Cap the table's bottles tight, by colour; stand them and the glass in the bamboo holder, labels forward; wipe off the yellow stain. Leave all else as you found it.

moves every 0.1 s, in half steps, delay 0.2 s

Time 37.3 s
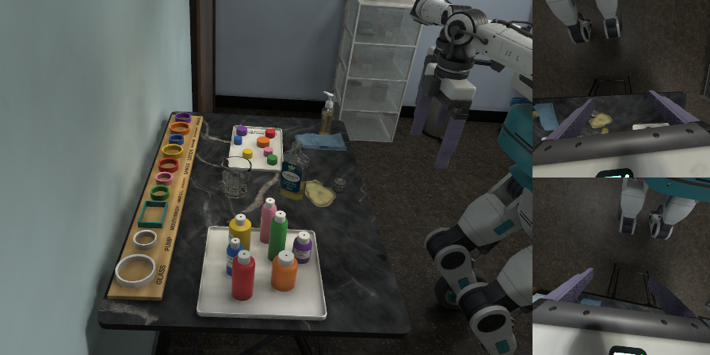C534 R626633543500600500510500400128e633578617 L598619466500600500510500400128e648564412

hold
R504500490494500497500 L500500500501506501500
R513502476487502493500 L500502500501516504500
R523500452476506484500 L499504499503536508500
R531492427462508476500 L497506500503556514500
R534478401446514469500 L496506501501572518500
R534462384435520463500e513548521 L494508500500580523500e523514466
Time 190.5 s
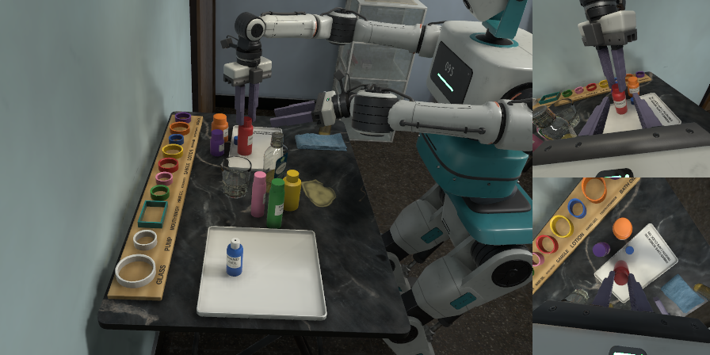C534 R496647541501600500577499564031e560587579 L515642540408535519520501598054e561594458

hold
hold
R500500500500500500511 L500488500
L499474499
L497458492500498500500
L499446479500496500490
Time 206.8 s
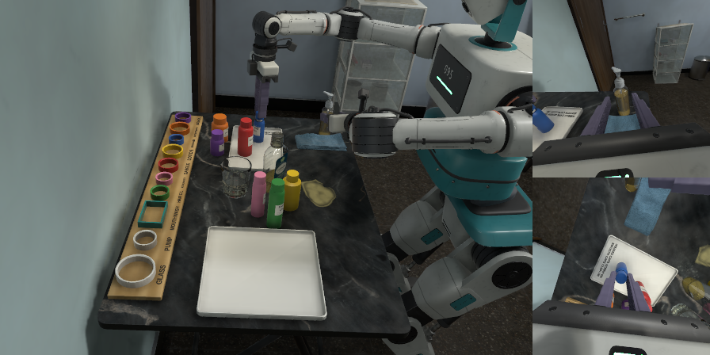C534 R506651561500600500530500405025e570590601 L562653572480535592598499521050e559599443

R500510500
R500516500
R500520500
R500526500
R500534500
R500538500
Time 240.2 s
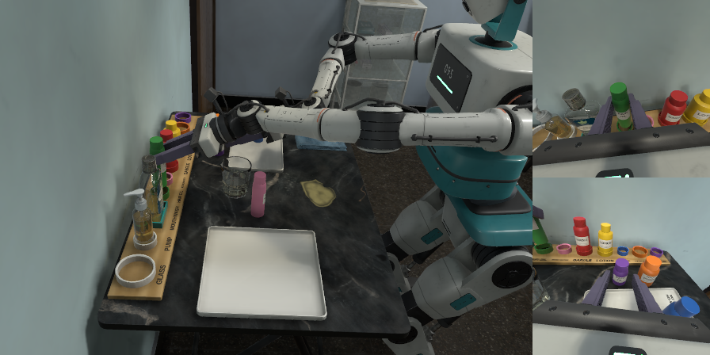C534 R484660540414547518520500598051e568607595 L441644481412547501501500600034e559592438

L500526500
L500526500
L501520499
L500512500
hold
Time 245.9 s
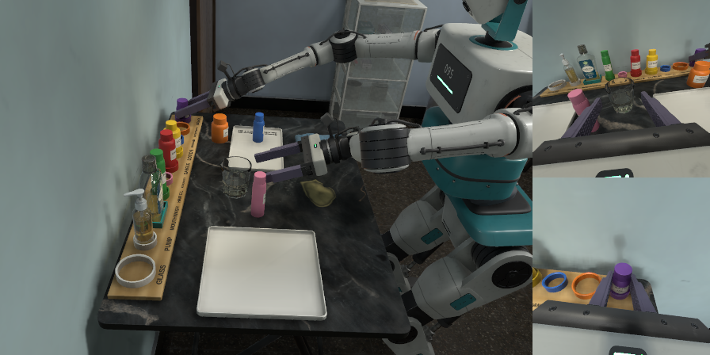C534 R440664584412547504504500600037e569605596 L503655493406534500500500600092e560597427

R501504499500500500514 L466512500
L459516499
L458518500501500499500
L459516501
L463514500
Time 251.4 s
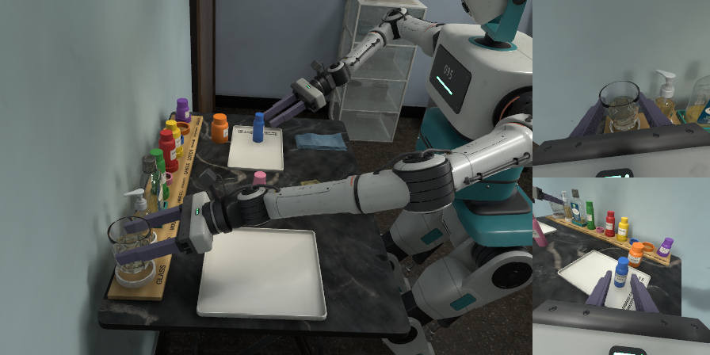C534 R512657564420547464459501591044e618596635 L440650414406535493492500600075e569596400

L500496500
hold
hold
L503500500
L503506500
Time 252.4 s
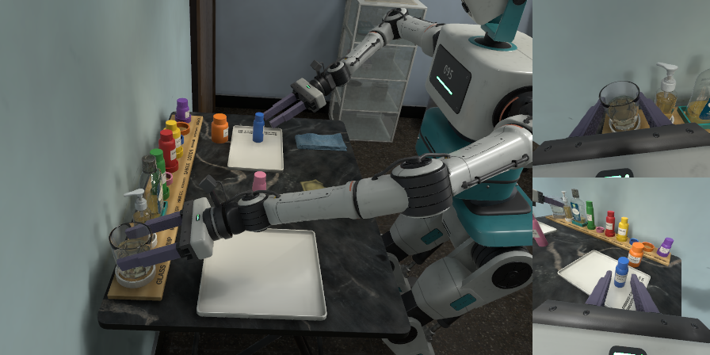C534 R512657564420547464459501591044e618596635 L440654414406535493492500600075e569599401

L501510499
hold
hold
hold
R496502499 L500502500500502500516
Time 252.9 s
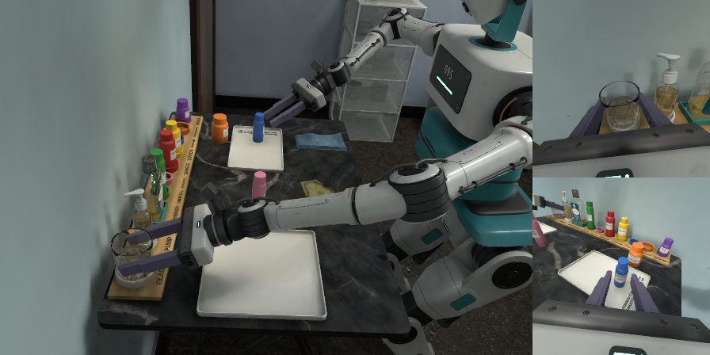C534 R512657564420547464459500591044e618596635 L441658414406534493492500600075e569602402

R489506494
R476514490
R469520486
R467520484
R470518487
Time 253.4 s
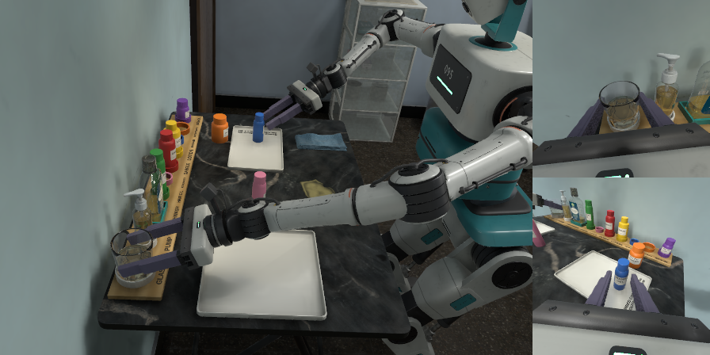C534 R508659563420547464459500591044e615597634 L441658414406534494493500600089e570602401

R477514491 L500500500
R486508494500500500478
R493502496 L507496501
L516494501
L530488501
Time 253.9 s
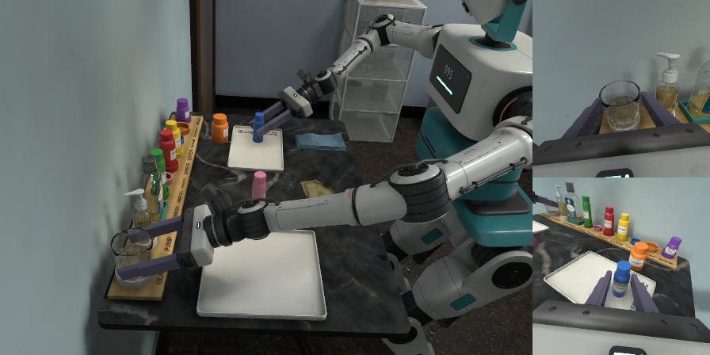C534 R502663560420547464459501591044e607601631 L441658414406534494493500600091e570603401

L544484504
L559480511
L569474524500500500460
L576472543500500503460e531472460
L581472561500502503460
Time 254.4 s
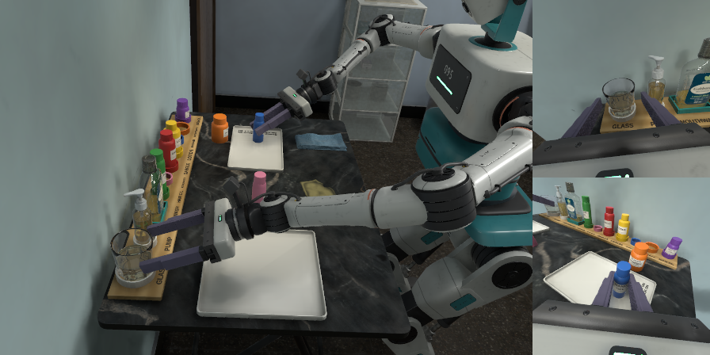C534 R502663560420547464459501591031e607601631 L453654416406534493493500600091e575598392

R500496500 L585474574500502503464
R497488497 L588474582500502503500
R487480490500504500500 L588470585500504503500
R473478479500506500500 L589470584500504503500
R452478460500510500500 L589472584501502504500e484496516
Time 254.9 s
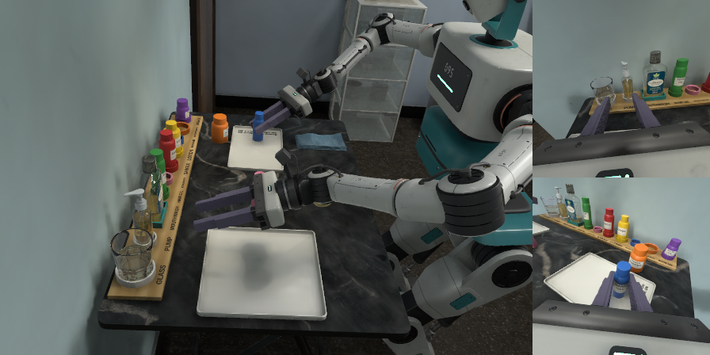C534 R502661559419547464460501591031e606600631 L476646435405532495495500600046e581593384

R436482448501514501500e422506459 L588472588501502504500
R428488439501516501500 L588472588499502504500
R419490436500516500500 L588474585499502504500
R418494440500516500500 L579488576500502503500
R417490450500518500500 L564502564501502504500
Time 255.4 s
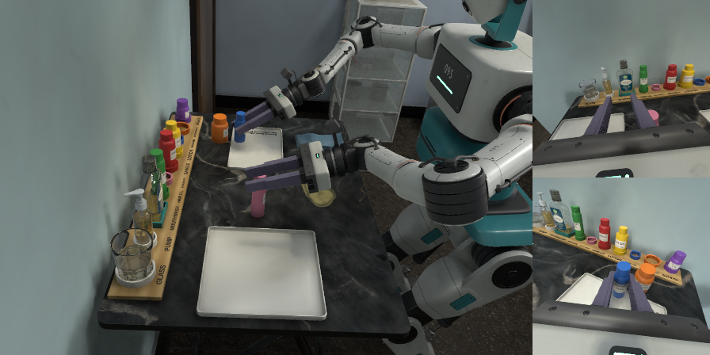C534 R486657546416547474470500596031e590601621 L501637458404528497497500600043e577592389

R414490473500518500500 L545528545501502504500
R408492498500518500500 L528552528500502503500
R404492522500518500500 L513562516500502503500
R402490538500516500500 L503560506500502503500
R412490542499514501500 L500546500
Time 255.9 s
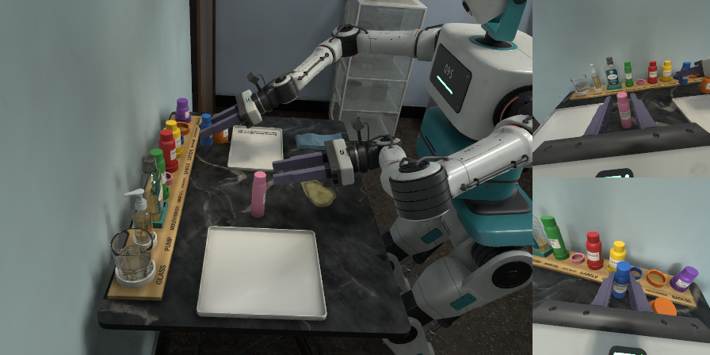C534 R461655538413548488487500599031e571602601 L514644471403525499499500600043e570601401

R425494538500514503500 L500528500e499508504
R448496527501510501500
R469496517500506500500 L500502500
R486496511
hold
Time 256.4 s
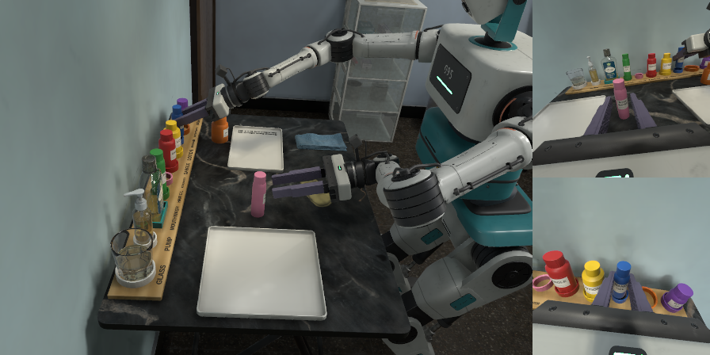C534 R441653547412548499499500600031e563602586 L514653471403524500500500600043e569607403

hold
hold
hold
L499500499
L499502499
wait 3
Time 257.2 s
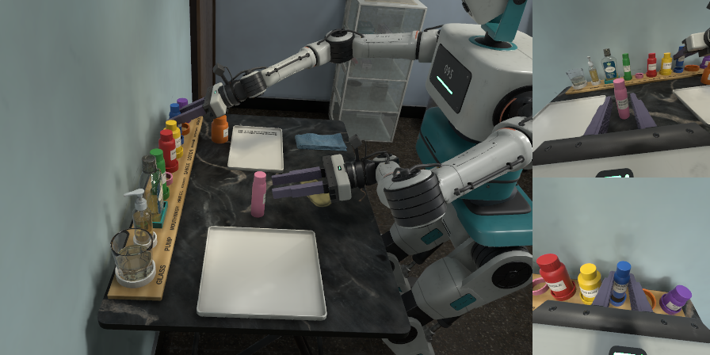C534 R440653548412547499499500600031e563602585 L514653471403525500500500600043e569606403

R500504500
R500510500
R499518499
R500522500
R500526500
R500526500
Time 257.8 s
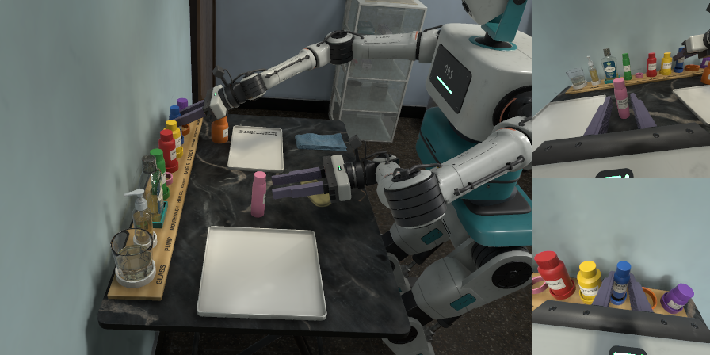C534 R440655548412548499499500600031e563603584 L514653471403525500500500600043e570607403

R500518500
R501512499
R500506500
hold
hold
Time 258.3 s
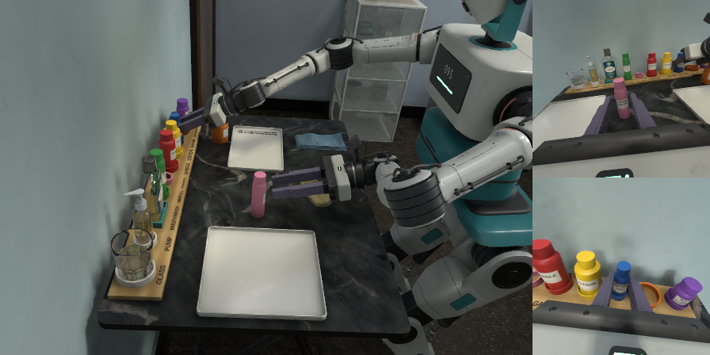C534 R440661548412547499499500600031e563606582 L514653471403525500500500600043e569607403

L493502499
R500504500500500500514 L484504499
L472506500
L463510500
L458512500
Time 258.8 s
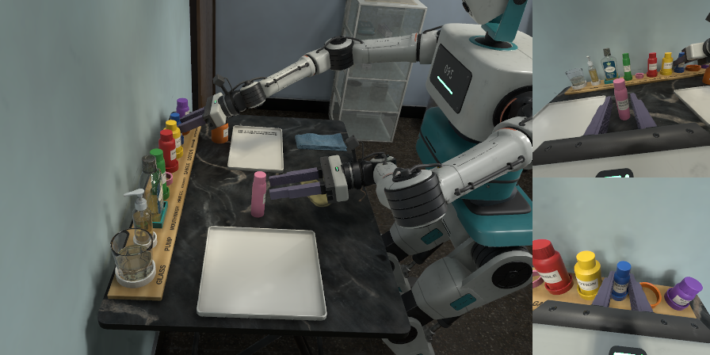C534 R440661548412547499499500600031e563606582 L513654471403525500500500600043e570606403

L460510500
L472506500
L484504501500502500478
R500500500 L493502501
hold
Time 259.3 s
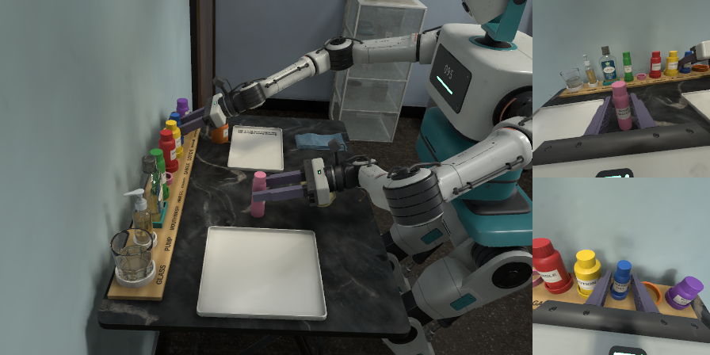C534 R440661548412547499499500600045e563607582 L502656471403525500500500600043e569606404

hold
hold
hold
L500498500
R507496501 L500492500
R517490500 L497482503
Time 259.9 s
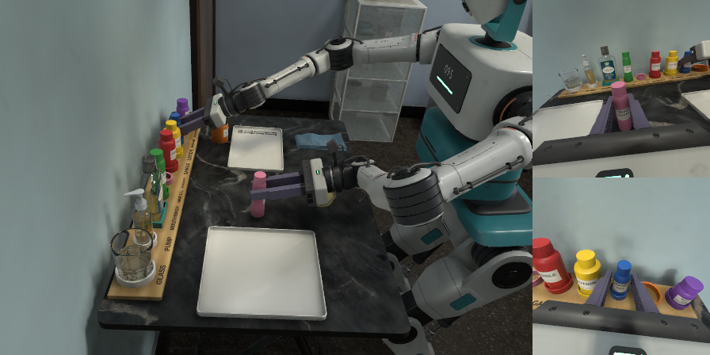C534 R440661548412547499499500600045e563607582 L502656471403525500500500600031e569606404

R533480501 L483474517
R548468506501500501518 L466470531499504501500
R562454511500500506500e528474571 L445472549499506501500e479474532
R574440517500500508500 L428478558500508500500
R582438526500500511500 L414484555500510500500
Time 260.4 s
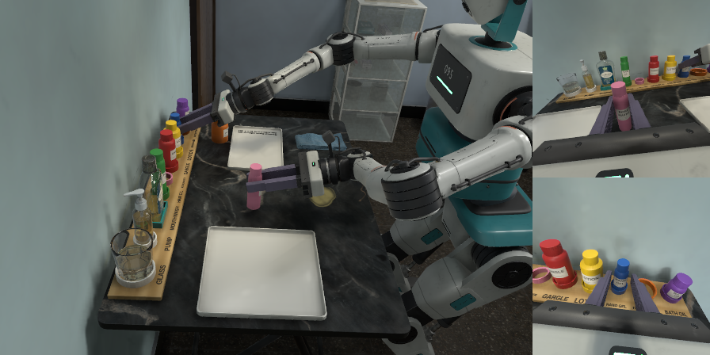C534 R447657548412547499499500600045e566604591 L498651475403524501501501600031e568604406

R586444530500500511500 L405490544501510499500
R589472533500500514500 L401490537501510499500
R589506535500500514500 L398490531500510500500
R581542533500500514500 L397494530500510500500
R566562524500500514500 L398494528500510500500e487500561
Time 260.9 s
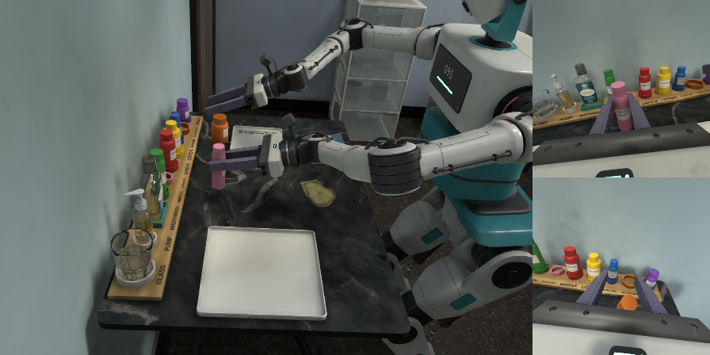C534 R470643555407537499499500600063e579600612 L473647488403525509509500600031e562600418

R544570513500500511500 L402494527500510500500e489502568
R523566509500500508500 L409494525500508500500
R508550503500500506500 L434498518500506500500
R503532500 L460498511
L482498504500502500500
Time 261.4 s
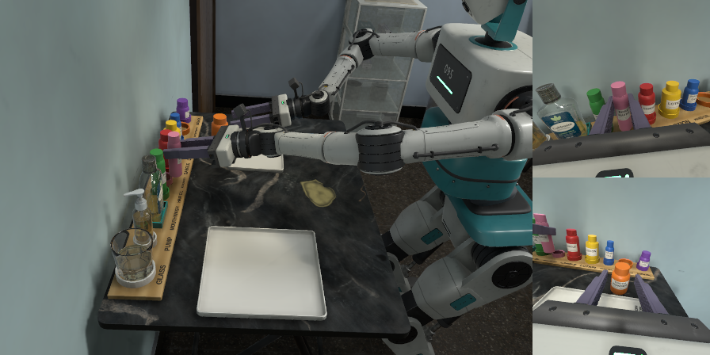C534 R485656561404527499499500600063e590611618 L448645495404524516517500599031e560601435

R500504500500500500500
hold
hold
L499504499
L499510499
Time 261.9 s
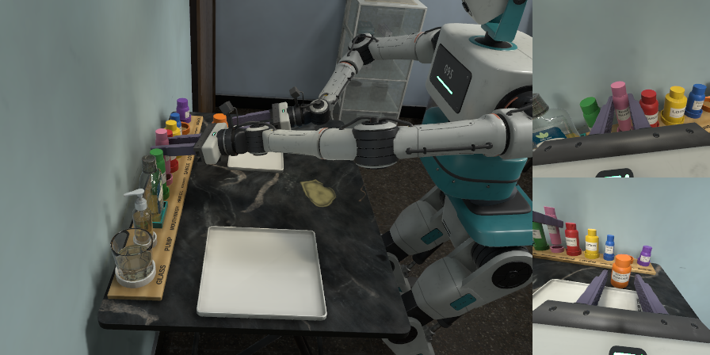C534 R486662561403525499499500600063e590614617 L440645497405525519520500598031e560603441

L500518500
L500522497
L500526497
L500526500
L501518501
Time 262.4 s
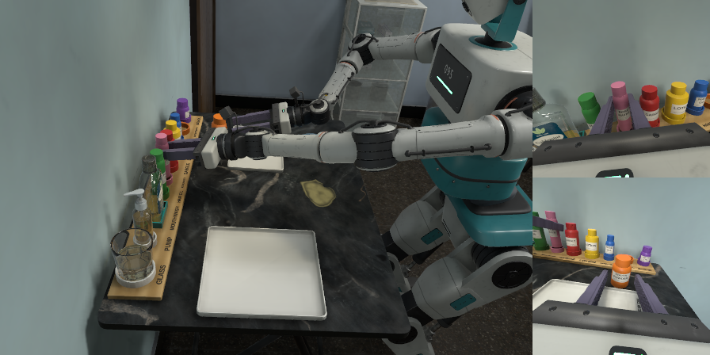C534 R486662561403525499499500600063e590614617 L440649497405525519519500598031e560605442

L501512501
hold
hold
L500504500
hold
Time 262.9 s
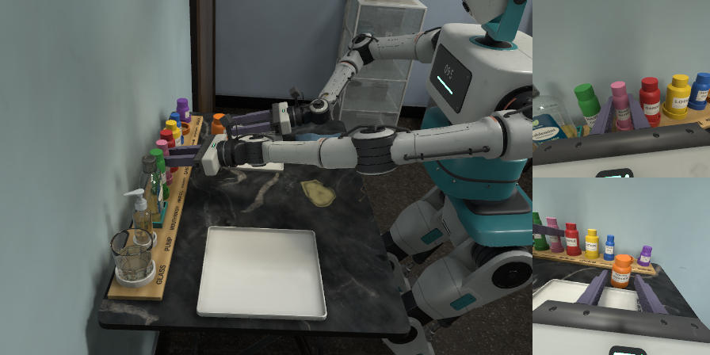C534 R486662561403525499499500600063e590613617 L440653497405524519519500598031e561608444

hold
R492504500
R480506500 L500504500500500500513
R467508501
R458510500
R455512500
R458510500e477504477
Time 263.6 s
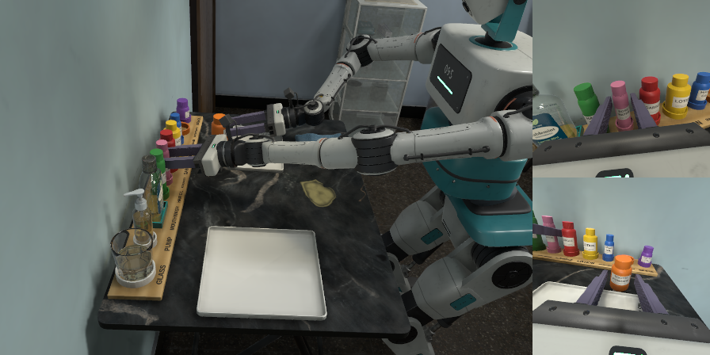C534 R480664561403525499499500600063e588614616 L440653497405525519519500598044e561609444

R469506500e482502482
R480504500500502500478e487500487
R490504501
R497502500500500500500
hold
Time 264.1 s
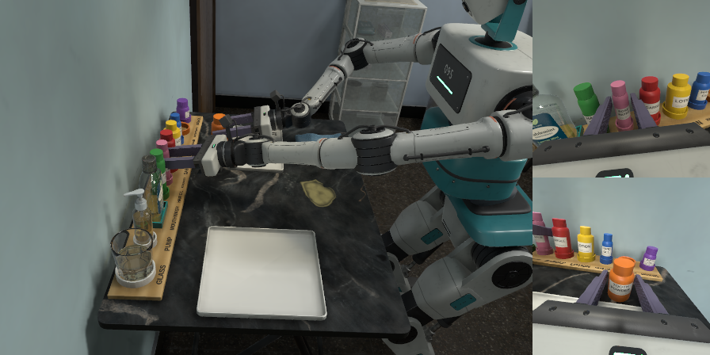C534 R471666561403524500500500600063e583615610 L440653497405525519519500598044e561609444

hold
hold
L501500499
R500494500 L506498497
R500484500500500500490 L513496496
R496468501 L525490494
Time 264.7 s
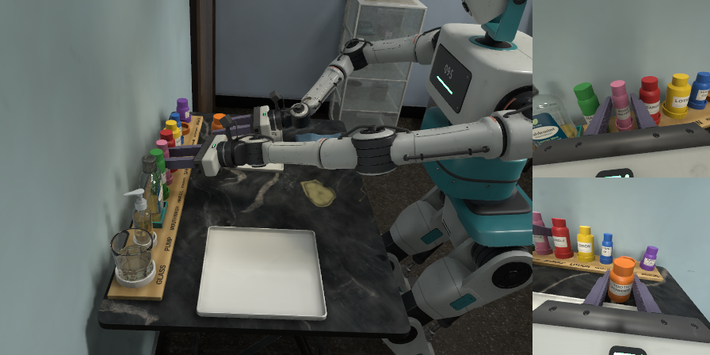C534 R471666561403524500500500600049e582615610 L440653497405525519519500598044e561609444

R487456501 L535482493499502499500
R467456504 L544470485499506496500
R448462507 L547460473497508492500
R424476511 L550454456494514489500
R408490513 L554452441494518486500e519412397
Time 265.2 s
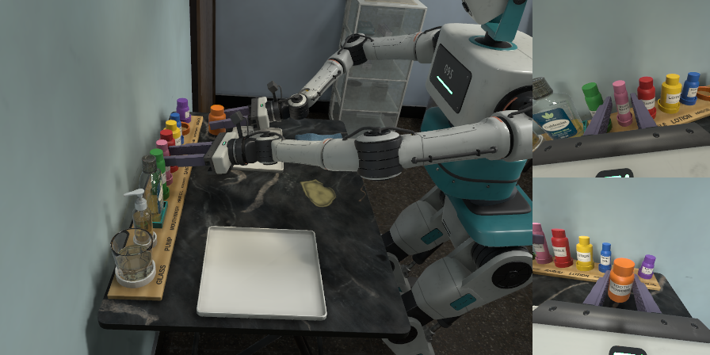C534 R468658562403525500500500600048e581612611 L448649495406526520521500598044e560603431

R408496513 L561454425494522483500e536408391
R419498510 L565456418494524483500e550408397
R443500508 L560464424496522484500e555420414
R466498506 L550468436496518487500
R484500504 L535478456497512492500
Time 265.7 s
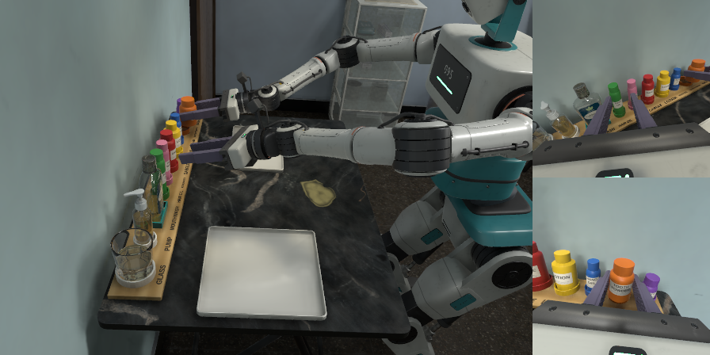C534 R445655565403525500500500600048e571611598 L464637477414539534537502593044e568580403

L521488473500508494500
R500502500500498500500 L509496489
L503498497
hold
hold
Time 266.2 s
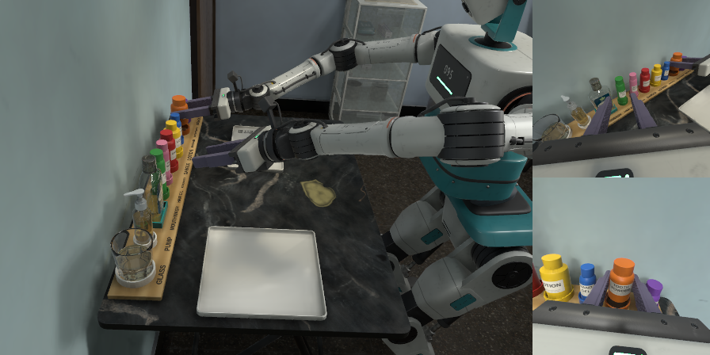C534 R440655565403524499499500600048e569611594 L473631467421545542547500588044e577570393

R500504500
R500508500
R500516497
R500522497
R500526497
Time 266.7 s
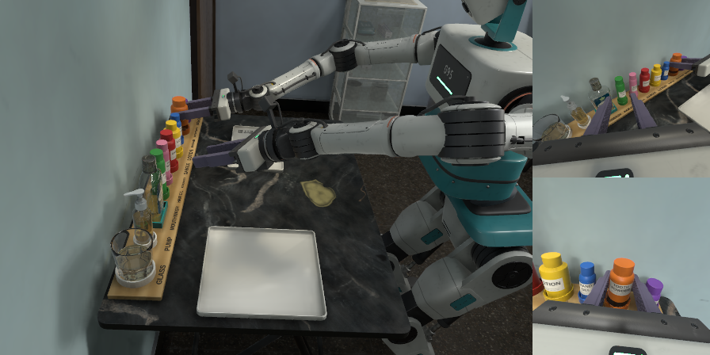C534 R440656565403524499499500600048e569612594 L473631467421545542547500588044e577569393

R500524500
R500518500
R500512500
R500506500
hold
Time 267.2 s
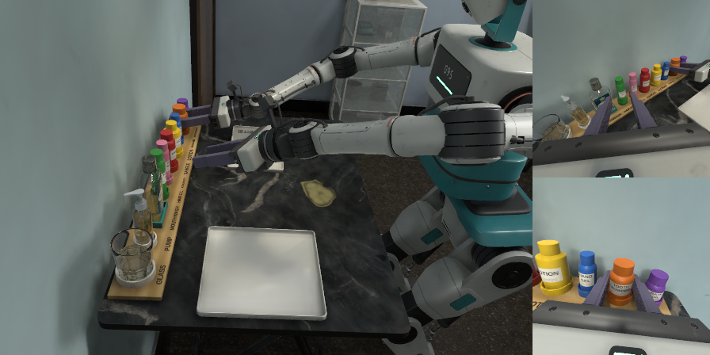C534 R440662565403524499499500600048e570616591 L473631467421545542547500588044e577569393

hold
R501502501500500500514
hold
hold
R500502500
hold
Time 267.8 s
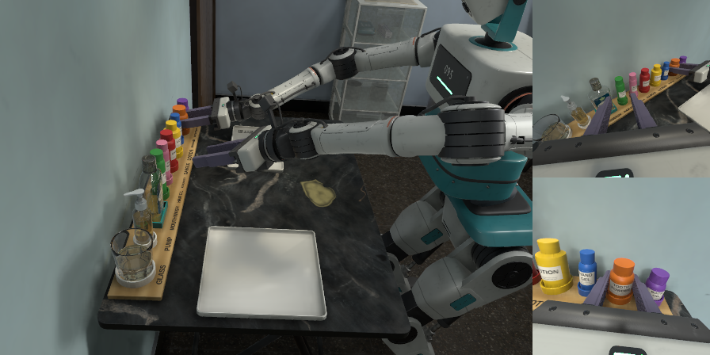C534 R440662565403524499499500600050e570617591 L473631467421545542547500588044e577569393

hold
hold
R506498500
R514496500
R528494500
R542490500499502499500
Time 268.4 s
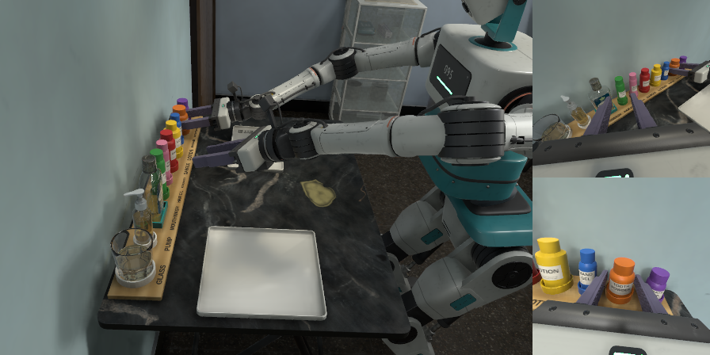C534 R440663565403524499499500600062e570617591 L473631467421545542547500588044e577569393

R562490500490504490500e527470558
R581492499480506483497e532458567
R596494500472510475500
R610500500462516465500
R622502500455522458500
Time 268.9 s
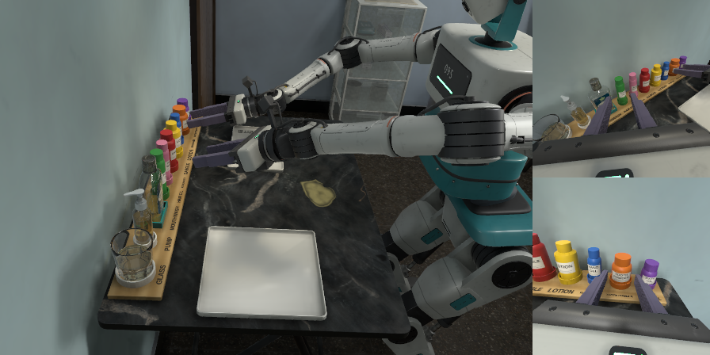C534 R455660565405531500502508600062e576611605 L473631467421545542547500588044e577569393

R627504497452528452500
R632504496453534450500
R634504496456538450500
R633502497460542449500e527470524
R633500497465546448500e521472518
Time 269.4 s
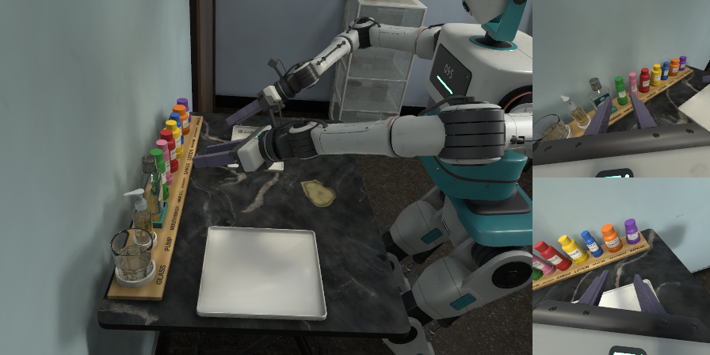C534 R485660565421562500530538588059e588600620 L473631467421545542547500588044e577569393

R636500497469550449500e518480513
R636498497472552449500e516484510
R634498499477554449500e513484510
R629496499485554450500
R612494499492548458500
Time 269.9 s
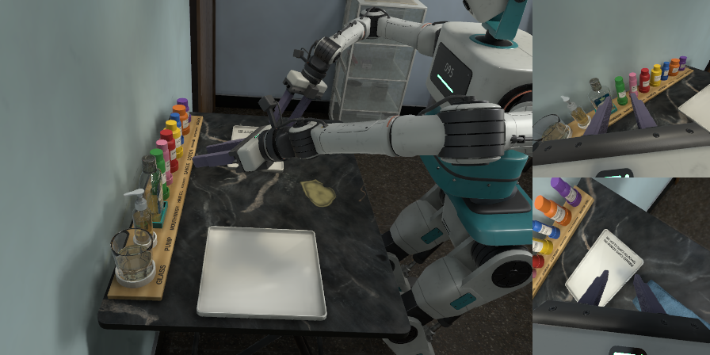C534 R526660565462593500582534545059e595594626 L473631467421545542547500588044e577569393

R591494497496540465500
R562496497497528475500
R535498499499516484500
R517500500500508492500
hold
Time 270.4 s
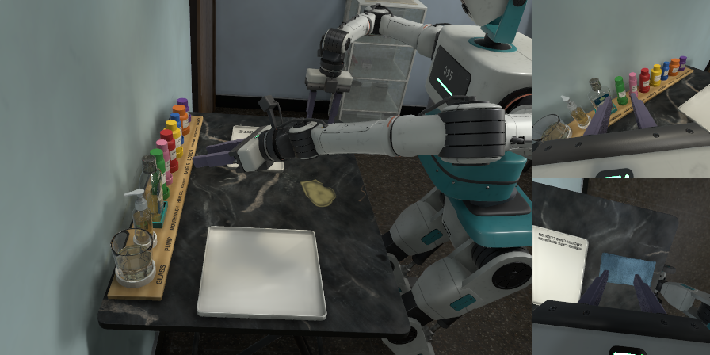C534 R553659564495600500600505508059e597592627 L473631467421545542547500588044e577569393

hold
R497510500500498500500
R499522501
R500538500499496501500
R500548500499494501500
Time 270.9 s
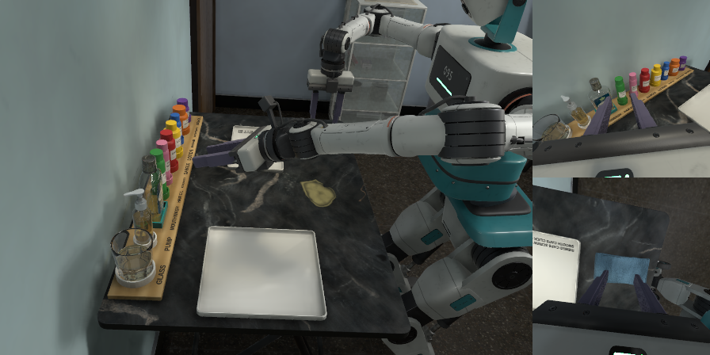C534 R556660564500600500600500504059e597593627 L473631467421545542547500588044e577569393

R499546501
R499542501
R500532500
R499520499500500500500
R500508500
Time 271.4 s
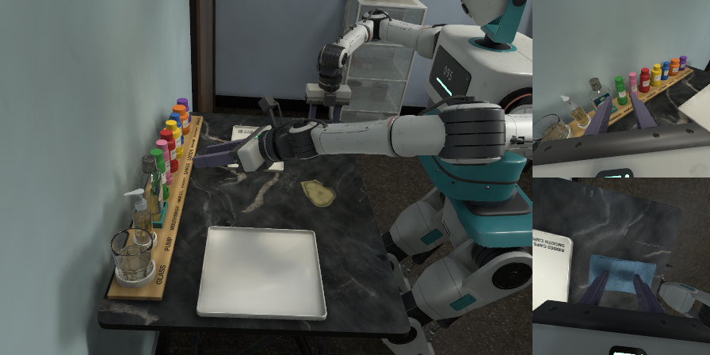C534 R556672565500600500600500507059e597597627 L473631467421545542547500588044e577569393

R500508500500500500490
R500508500500500500490
R500508500500500500490
hold
hold
R501508501500500500490
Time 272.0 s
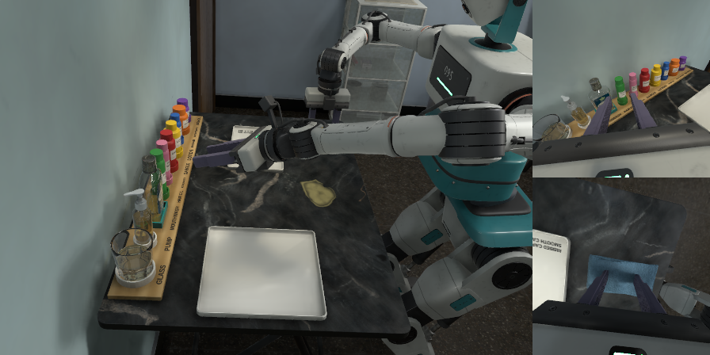C534 R556673565500600500600500507059e597597627 L473631467421545542547500588044e577569393

R501508501500500500490
R501508501500500500490
hold
hold
R501508501500500500490
R501508501500500500490
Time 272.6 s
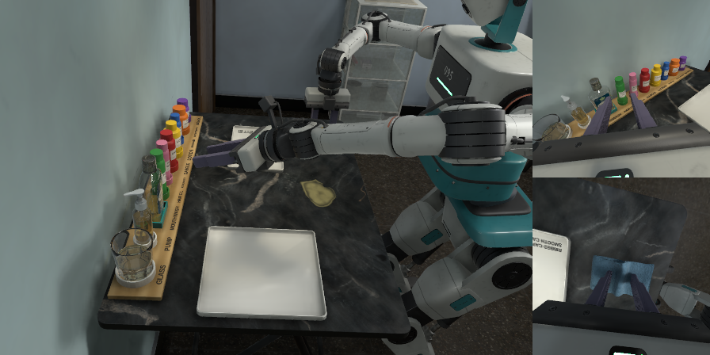C534 R556673564500600500600500507040e597597627 L473631467421545542547500588044e577569393

R501508501500500500490
R500508503500500500490
R500508503500500500490
hold
R501508501500502500490
R501508501500500500490
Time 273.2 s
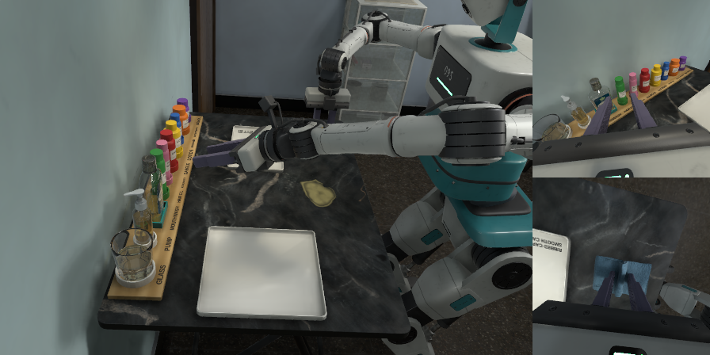C534 R556673564500600500600500507030e597597627 L473631467421545542547500588044e577569393

R501508501501500499490
R501508501501500499494
R500508503500500500494
hold
hold
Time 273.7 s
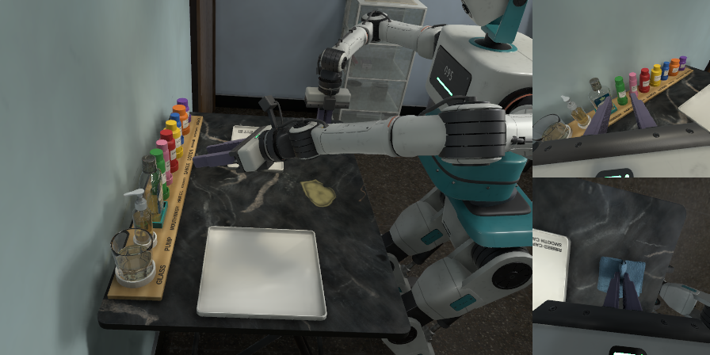C534 R556673564500600500600500507008e597597627 L473631467421545542547500588044e577569393

R499502501
R500492503
R499472501
R500452497e500476503
R501446487
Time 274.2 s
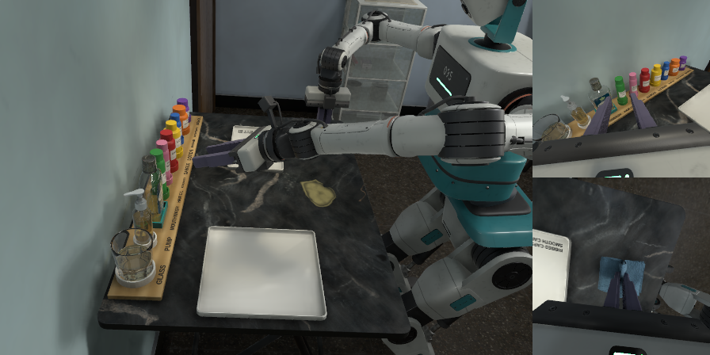C534 R556672565500600500600500507007e597597627 L473631467421545542547500588044e577569393

R500450475
R497466449
R496480425
R494492407
R496502397
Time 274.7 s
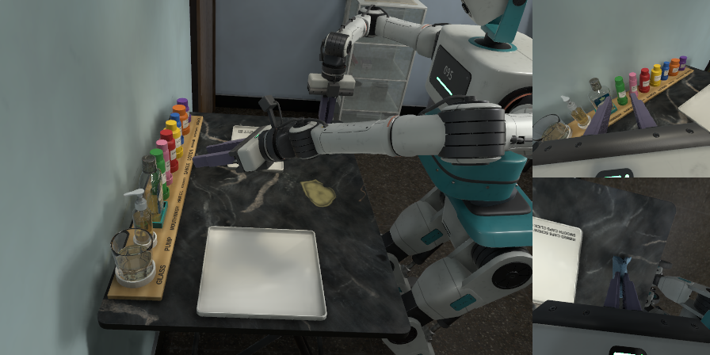C534 R556660556500600500600500507007e592593624 L473631467421545542547500588044e577569393

R496506394
R496506394
R497504404e445500422
R499504419
R497502443
